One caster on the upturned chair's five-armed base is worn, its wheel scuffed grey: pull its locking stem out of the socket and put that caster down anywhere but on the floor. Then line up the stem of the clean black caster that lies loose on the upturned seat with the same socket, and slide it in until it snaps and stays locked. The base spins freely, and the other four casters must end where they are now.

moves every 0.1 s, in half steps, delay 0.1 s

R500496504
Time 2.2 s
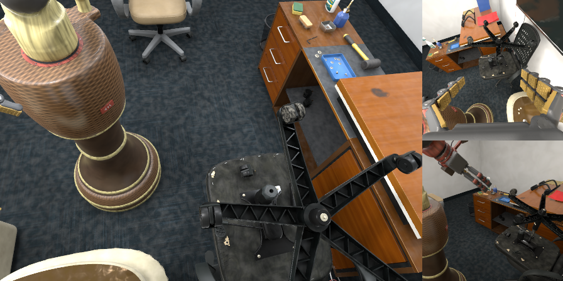C560 R441583289574566515505517402132e388500376

R511500511500504500500
R529508523498508501494
R549516536498514501500
R564522548496518501492
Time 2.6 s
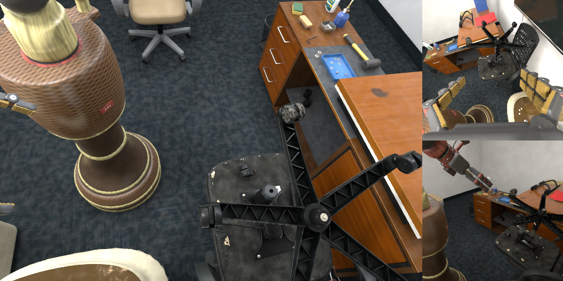C560 R445584291574566512501517401128e389499379

R575526554496520501500
R578526555496522501496
R577528553496524501500
R577528553498524501495
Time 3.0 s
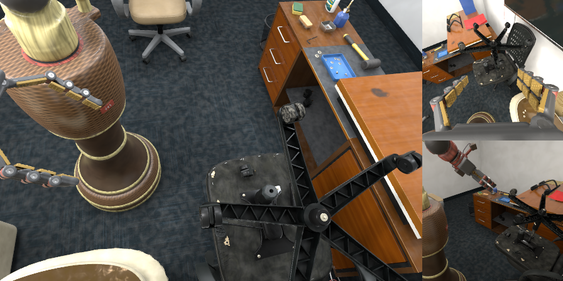C560 R462591302574567498485514402119e392496393

R577528553498522501500
R579528552496522501495
R580528554496524501500
R578528555496524501496
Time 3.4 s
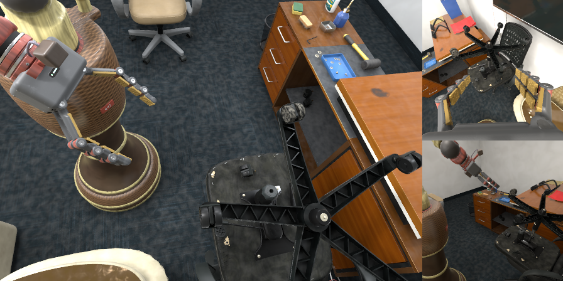C560 R480598313572568484468512406111e394495404

R578528555498522501500
R579528552498522501495
R578528551496522501500
R578528551496522501495
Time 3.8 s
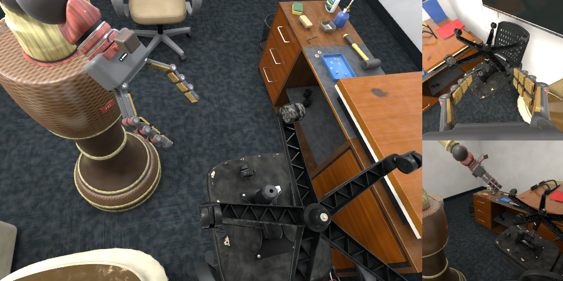C560 R497605325567568471452510413104e395496409

R579528552498522501500
R578528555497522499496
R577526553497522499500
R577526553498522501495
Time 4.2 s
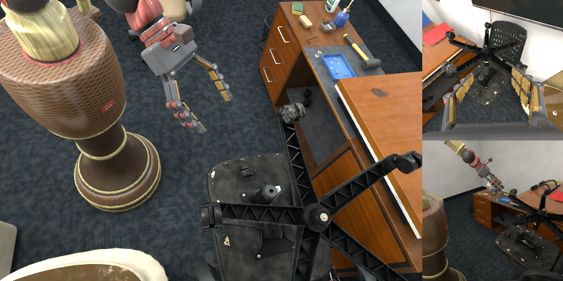C560 R515612337560568458437507423097e401500409

R579526552498522501500
R580530550496520500495
R578528551496520500500
R577526551497522499496
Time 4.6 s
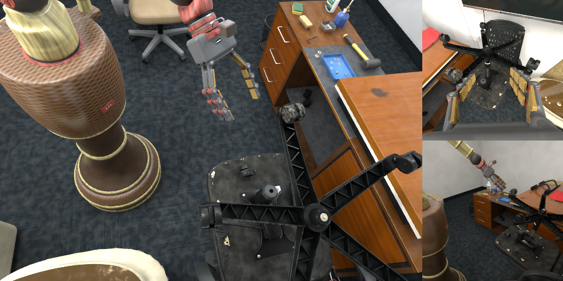C560 R533619348551568447425505434089e415508409

R577526551497522499500
R577528551498520501496
R577528551498520501500
R576528549497522499496
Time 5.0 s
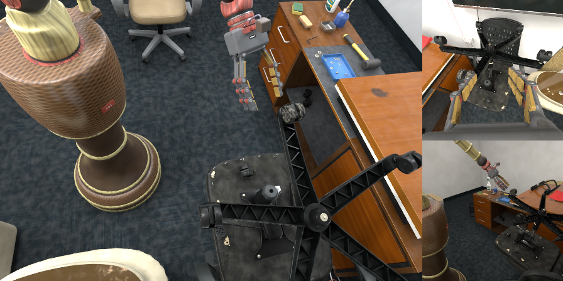C560 R550626360540568438414503448082e436515412

R571528549497520499500
R568524546497520499500
R556518538497516499500
R542514529498510501500
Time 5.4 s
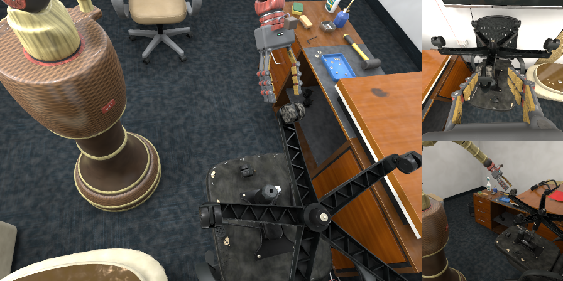C560 R567632371528566431407502463078e456527417

R522506517500506500500
R504498505499502498497
hold
hold
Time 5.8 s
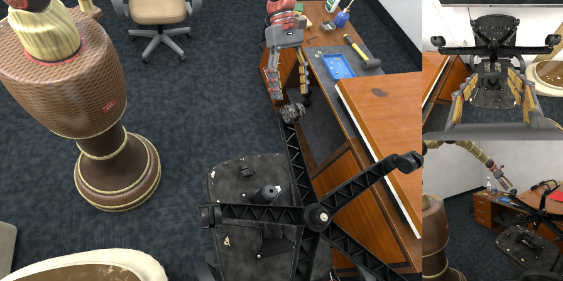C560 R571634374525566429405501467078e464533420

hold
hold
hold
hold
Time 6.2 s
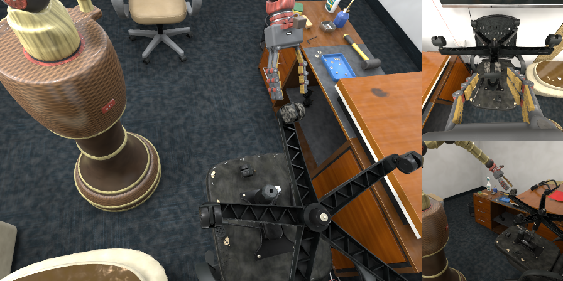C560 R571634374526566429406501467075e464533420

hold
hold
hold
hold
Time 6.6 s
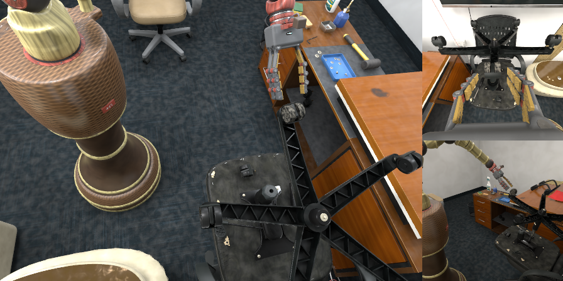C560 R571634374526566429406501467075e463533420

R495494498
R495492498
hold
hold
R496496500
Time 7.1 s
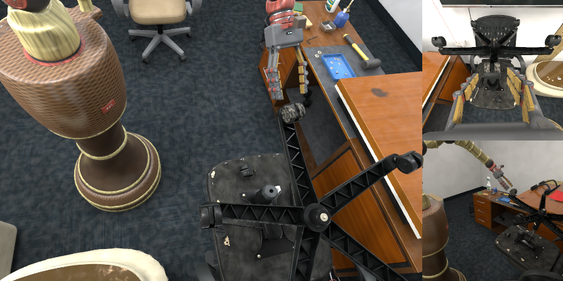C560 R571634374526566429406501467075e463532420

R496496500500500500493
R499504492
R506518483502500499487
R510528472
R511530468502500499484
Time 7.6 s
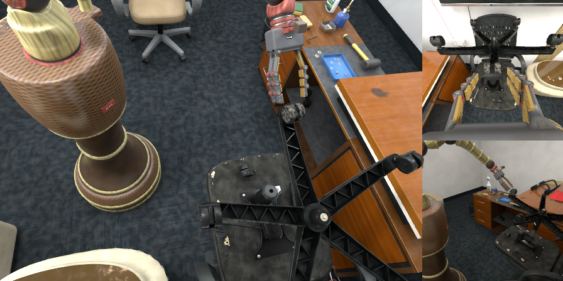C560 R572637371525566430406501467073e465534419

R510528470
R505522474
R500512483
R497502493
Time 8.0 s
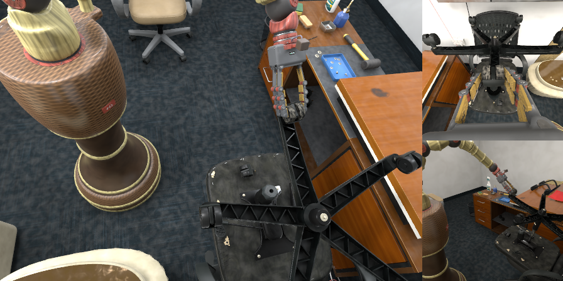C560 R575644365525567430406501467059e468538416

hold
R496496501500500500460
R498496501500500500460
R497496499500500500460
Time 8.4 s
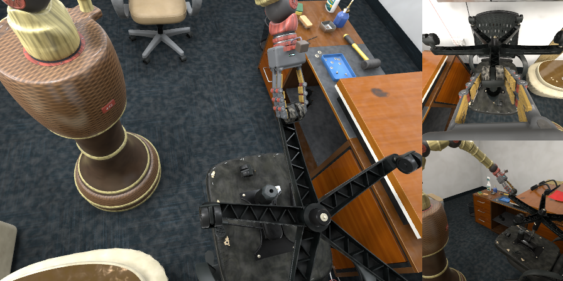C560 R575644365525567430406502467059e469539415

hold
hold
R496496500500500500460
R497496499500500500460
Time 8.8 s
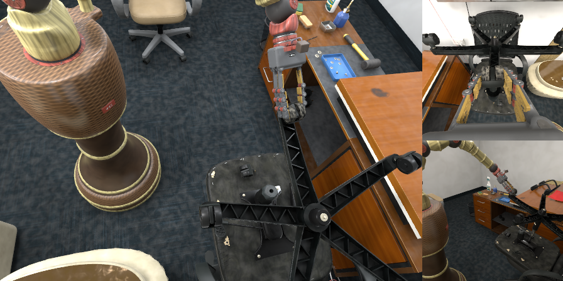C560 R575644365525567430406501467049e469539415

R497496499500500500490
R496496500499500498490
R496496500499500498490
hold
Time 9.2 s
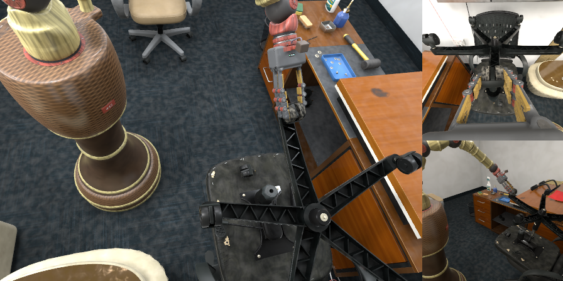C560 R575644365526566430406502467048e469539415

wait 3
R497486499
R499472496
R501446491
R501424487
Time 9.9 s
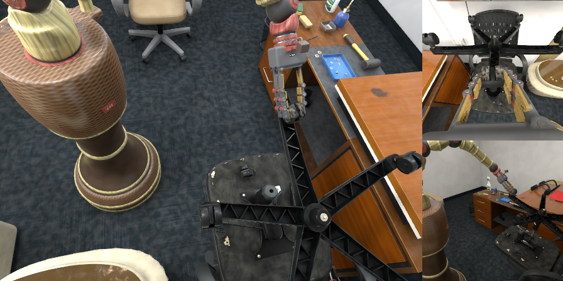C560 R575644365525568431406501467048e468539415

R500424489
R490482497500500500500
hold
R504500499
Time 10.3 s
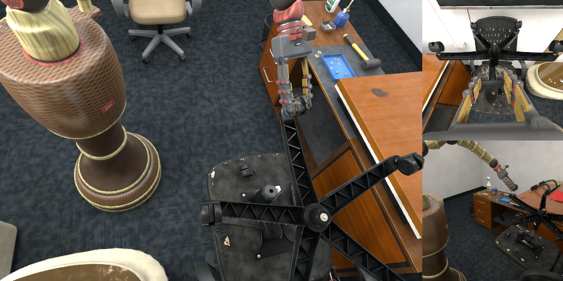C560 R575634363526567430406502467048e466534415

hold
hold
hold
R492490501
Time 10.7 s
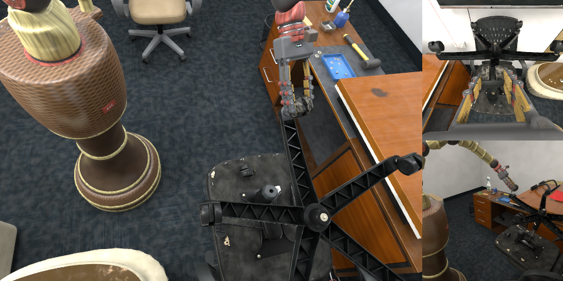C560 R576634363526567430406502467048e466534415

hold
hold
hold
R495494509504492500500
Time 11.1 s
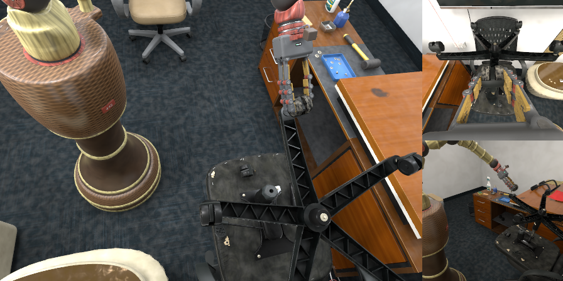C560 R575634363526567430406502467048e466534415

R492492518508484499500
R488490529511476500500
R483490537513472501500
R481492549515468500500
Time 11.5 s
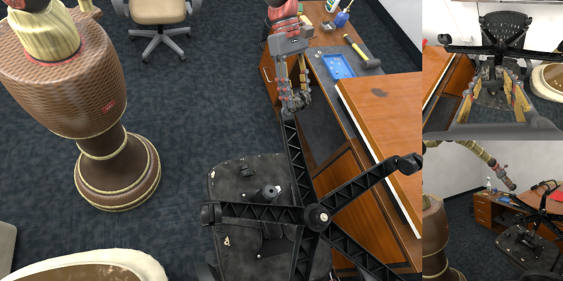C560 R574633368535571438411504454048e461530415

R477498555515468500500
R470512553514466503500
R461526548514466503500
R452548532517468504500
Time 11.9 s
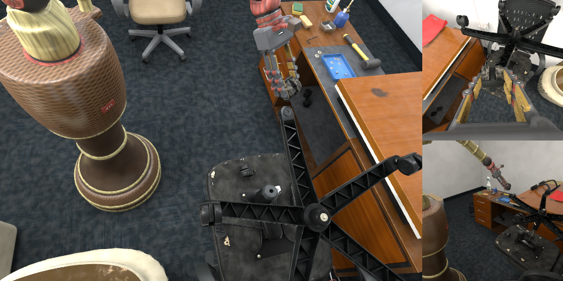C560 R569635379547577456425509434048e451521414

R446566515517468504500
R444580494514472503500
R443586482513476501500
R445588477513480499500
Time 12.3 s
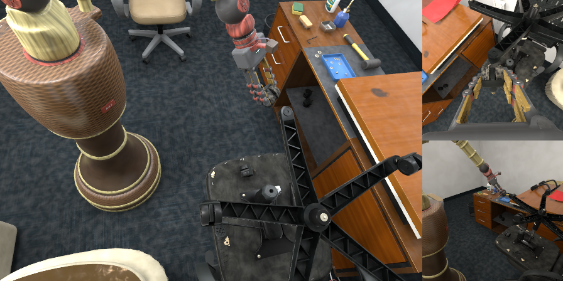C560 R558650381553581476441515421048e446520410

R445588477513482499500
R445586477510484498500
R445586475509486494500
R445586475506486493500
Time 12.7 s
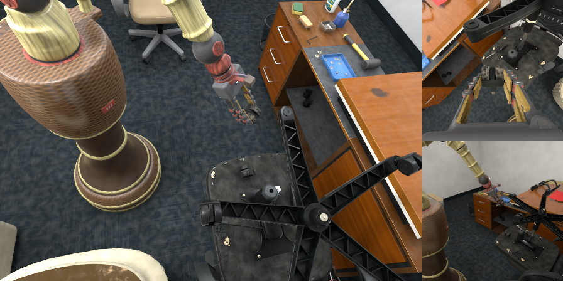C560 R547670376556582491453523415048e446529402

R444584473504488494500
R448586471501492493500
R449586471499494492500
R449584469499494492500e499572466
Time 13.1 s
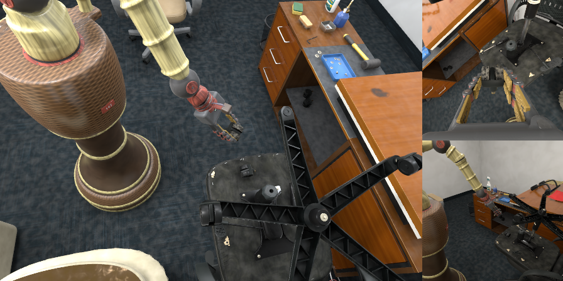C560 R536690370561579498462528412048e441546395

R448584467497496493500
R450586462493498494500
R451584459491498493500
R452580457488498492500
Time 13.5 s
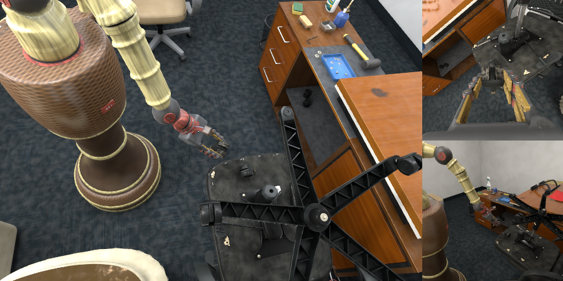C560 R526709362565576498466527410048e439562389

R454582454486500493500
R455582453485500495500
R455582453483500496500
R457582452481500497500
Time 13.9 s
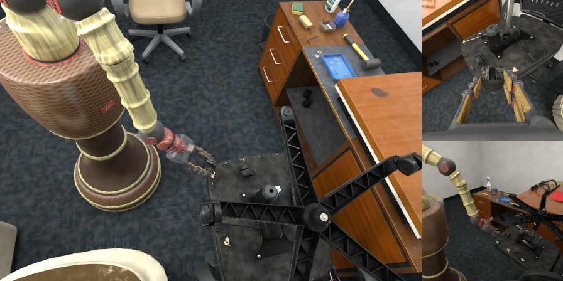C560 R517728352569572492469520407048e438578381

R461586455480500497500
R479588463484500498500e552580436
R501588476491500499500
R532580478
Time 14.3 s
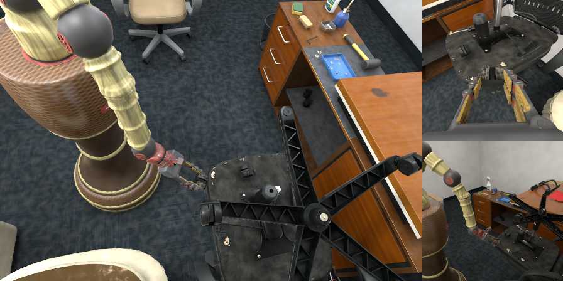C560 R512745343572568485470509405048e441595372

R552560484
R570524481
R571512483
R572506482
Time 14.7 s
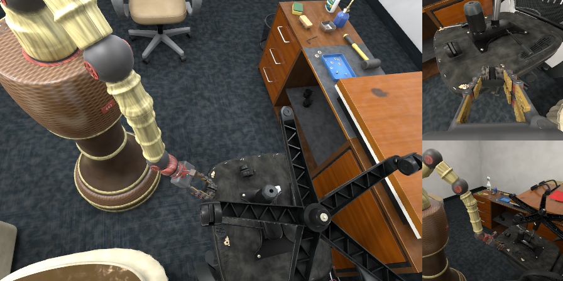C560 R524758339571568484471508405048e450609368

R570506481
R564504481
R554506485
R543510489
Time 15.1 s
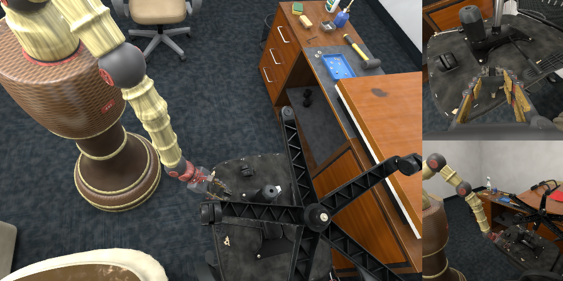C560 R539760335571569484471509405048e456615369

R535512490
R526512494e507538506
R518512497499500498516
R506508500
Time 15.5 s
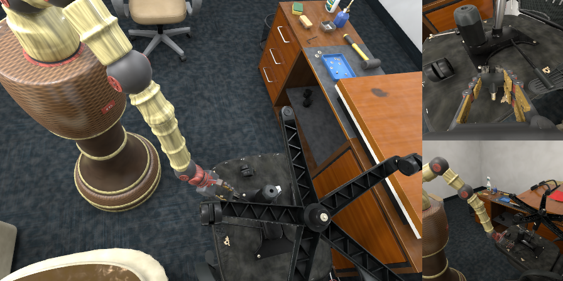C560 R547764333571569484470508405048e459621369

hold
hold
R498498501
hold
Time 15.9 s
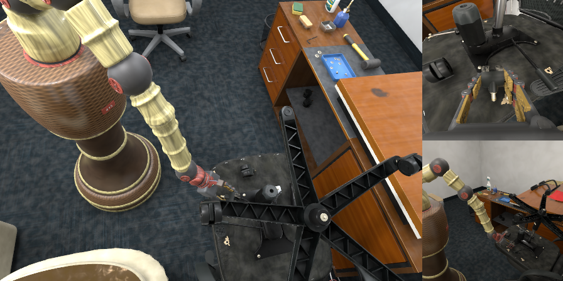C560 R548765333571568484471508405054e459623370

hold
hold
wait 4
R500498500
hold
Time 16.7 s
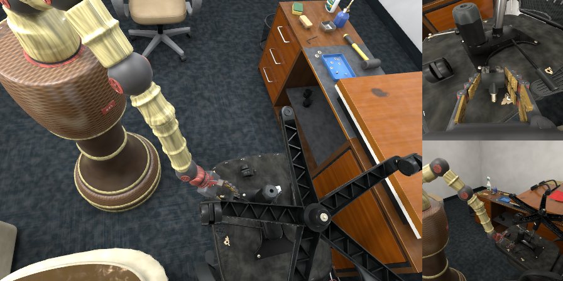C560 R548765333571568484471508405064e459623370

hold
hold
R486476503
R473456507500498500503
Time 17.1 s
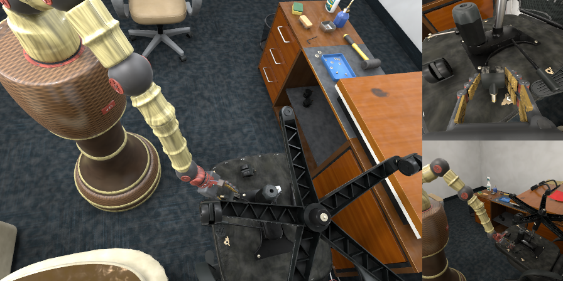C560 R548764333571568484471508405064e459624370

R470436516500494500503
R477428529502486499503
R498434544503476497503
R518448555506468498504
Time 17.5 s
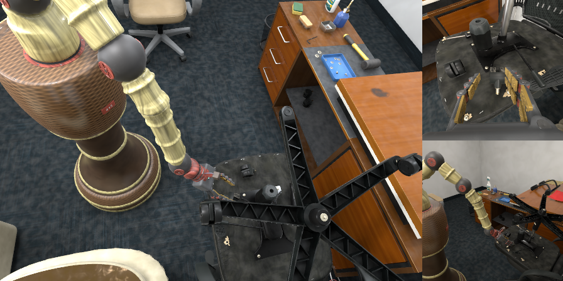C560 R543751338573568489478509403067e457610370

R527466562506464498500
R527482562505462496507
R522504565505464496500
R522514560505468496504
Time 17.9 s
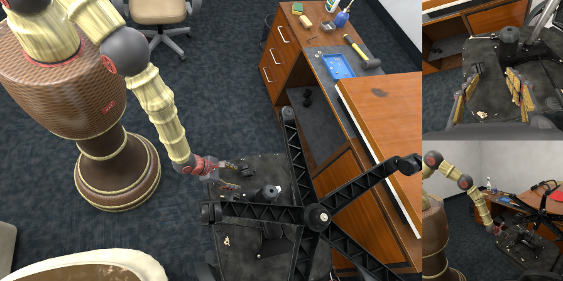C560 R548746351574567510503512401074e460604368

R516518552504474499500
R512512536503480497500
R505502517
hold
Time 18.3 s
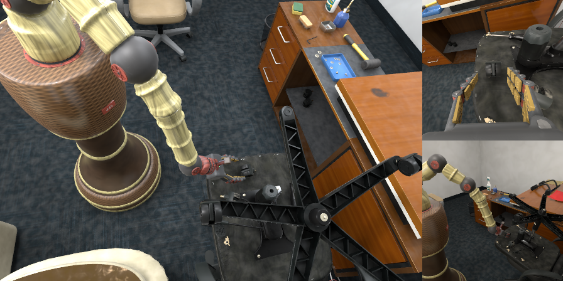C560 R552750361572565525521514403076e464610368

R496494500500500500500
hold
R500500500500500500493
R513512501499500498500
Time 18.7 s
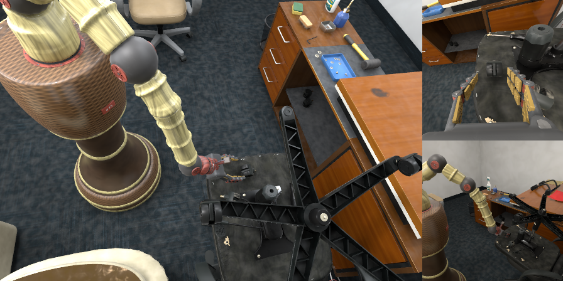C560 R552750361572565525521514403076e464610368

R526526505497500499487
R532532509497502499500
R536530509499502496483
R532528509
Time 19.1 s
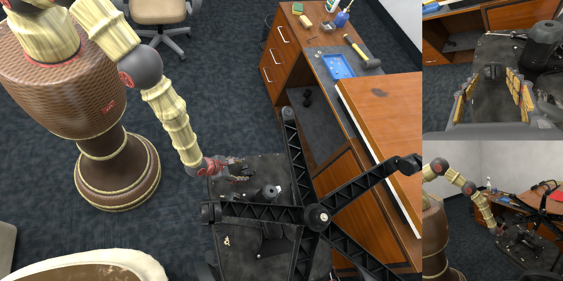C560 R558756363572565524521512403068e466617370

R525520507
R513508506
hold
hold
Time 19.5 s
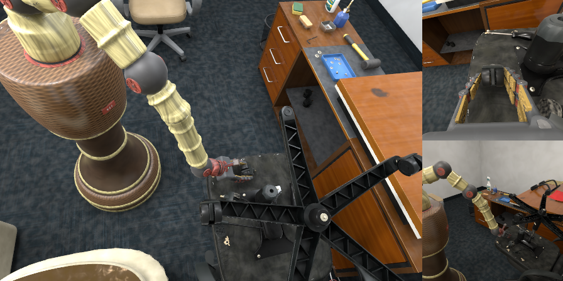C560 R563761364573564524521512403059e469624372

R497496499500500500460
R497496499500500500460
R498496501500500500460
hold
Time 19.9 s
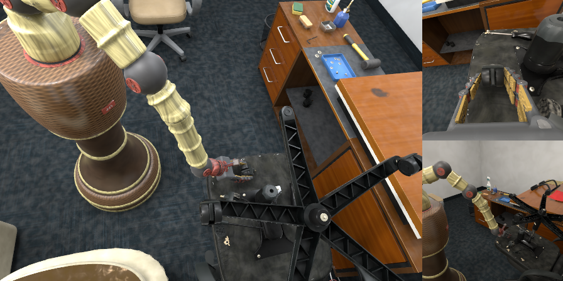C560 R563761364573564523521512403059e469624372

R498496501500500500460
R497496499500500500460
R497496499500500500490
R497496499500500500490
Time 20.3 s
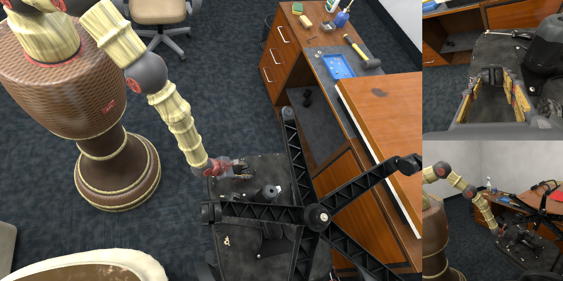C560 R563761364573564523521512403048e469624372

R496496501500500500490
hold
R496492501
R497480497
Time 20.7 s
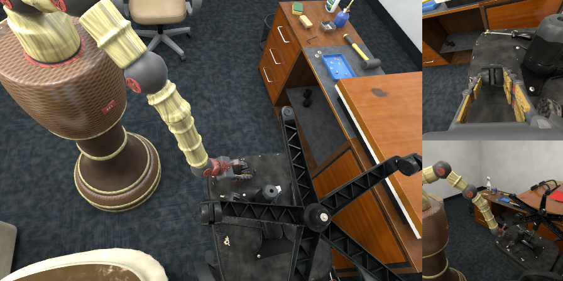C560 R563761364573564523521512403048e469624372

R498464494
R497446493
R493436492
R492424490
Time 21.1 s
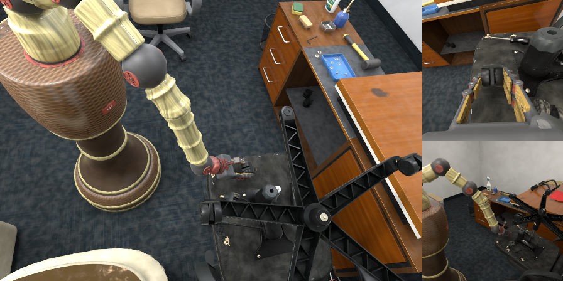C560 R562753363573565523520512403048e468617371

R494422490
R496448495
R497482499
hold
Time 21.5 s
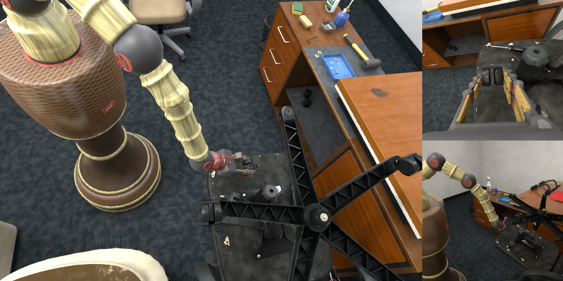C560 R561741361573565523521512403048e468604370

hold
R497476514496496500500
R493456531493490503500
R493438546489482504500
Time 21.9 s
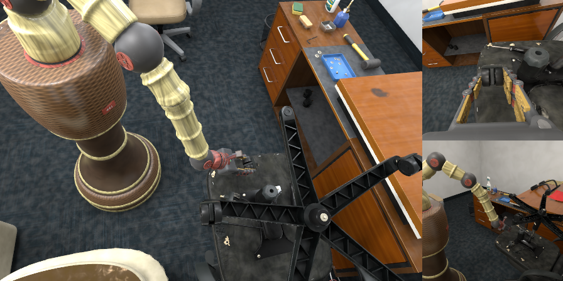C560 R561739363572565524523510403048e468603371

R494426556487476505500
R493422563486476508500
R493418563486474508500
R493416563486472508500
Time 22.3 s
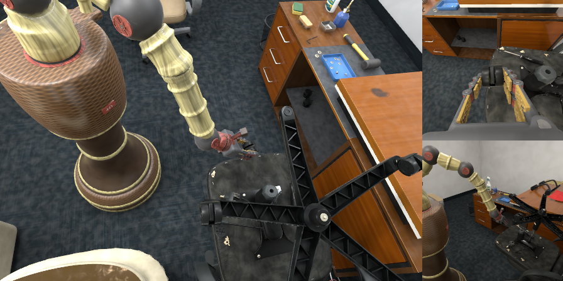C560 R560724376565571527537501407048e468585378

R494414561486472508500
R496412555484472509500
R499410550484472509500
R499408541484470509500
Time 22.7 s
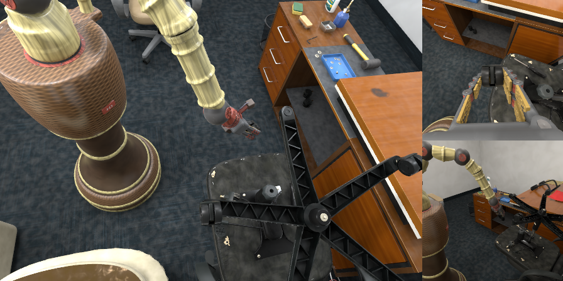C560 R559706388554578530555493417048e468566386

R500408532484470509500
R503406525482470509500
R507408517482470509500
R508408510482470509500
